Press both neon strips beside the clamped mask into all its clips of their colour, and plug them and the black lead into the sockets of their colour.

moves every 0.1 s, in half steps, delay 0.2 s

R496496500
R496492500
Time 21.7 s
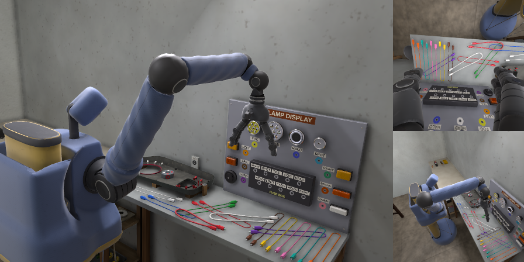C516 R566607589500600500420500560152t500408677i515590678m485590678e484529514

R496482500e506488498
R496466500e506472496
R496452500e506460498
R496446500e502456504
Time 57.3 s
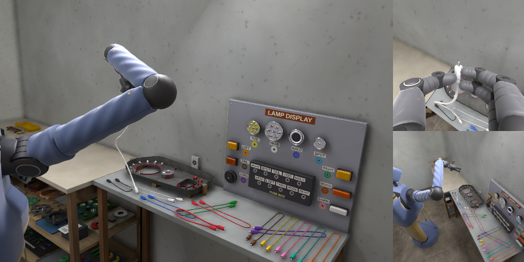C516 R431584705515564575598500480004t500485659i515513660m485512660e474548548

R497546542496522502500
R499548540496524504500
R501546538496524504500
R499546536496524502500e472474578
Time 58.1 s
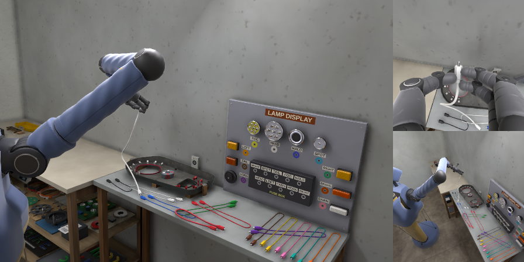C516 R432606725536571561585501448004t500485659i515513660m485512660e460529581

R500534526500520500500e463486567
R499522516500514500500e476496548
R500508504e490502525
Re501506510
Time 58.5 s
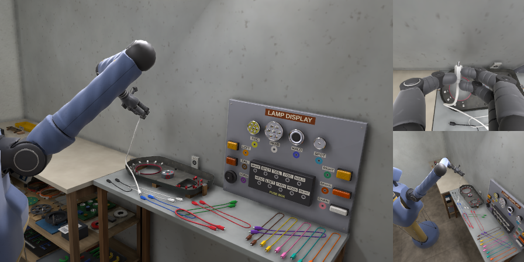C516 R433616732546571553575500434004t500485659i515513660m485512660e450523599

R498496496
hold
hold
hold
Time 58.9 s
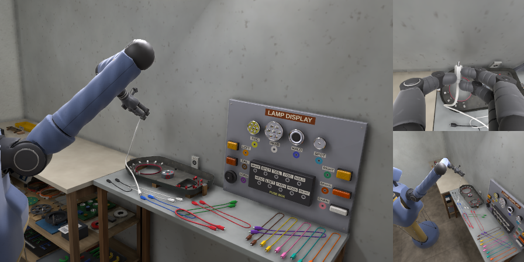C516 R433617733547571553574500433004t500485659i515513660m485512660e448522601

R498496496
R498494494
hold
hold
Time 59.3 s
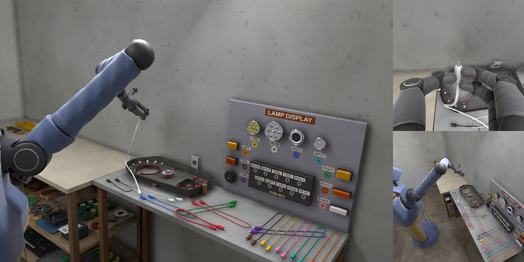C516 R433617733547571553574500433004t500485659i515513660m485512660e448522601

hold
R504510502500508502500
R512526507500518504500
R519550517497532508500
R526568524499542512500
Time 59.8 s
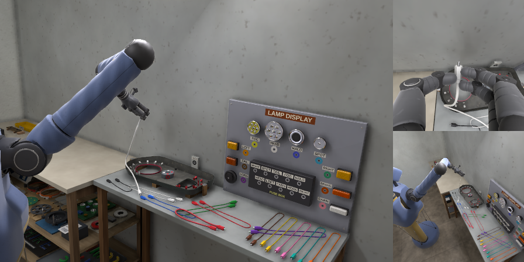C516 R433618733548571552573501432004t500485659i515513660m485512660e447522602

R530578526499548510500e447510598
R532578524501550508500e422496603
R532578522505554508500e424508603
R537582519509556509500
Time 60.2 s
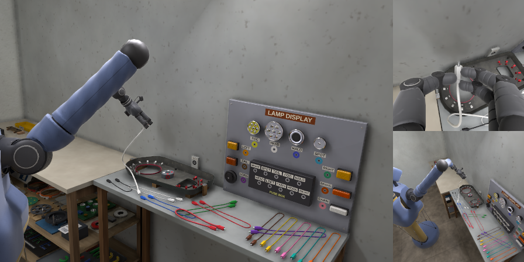C516 R440633738555576535550505413004t500485659i515513660m485512660e438523620

R543584513513558513500
R546580503521560518500
R547574493525560520500
R543570489527560520500e538558523
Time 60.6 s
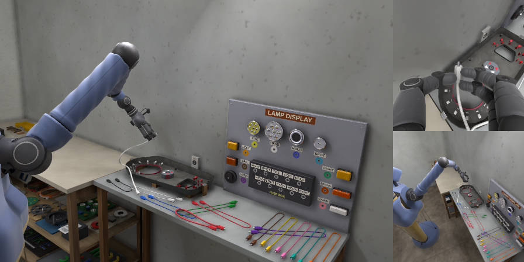C516 R448651742560579515508513401004t500485659i515513660m485512660e428529640

R539566491525558518500
R537560493521554516500
R531550492515544513500
R523532494509530509500
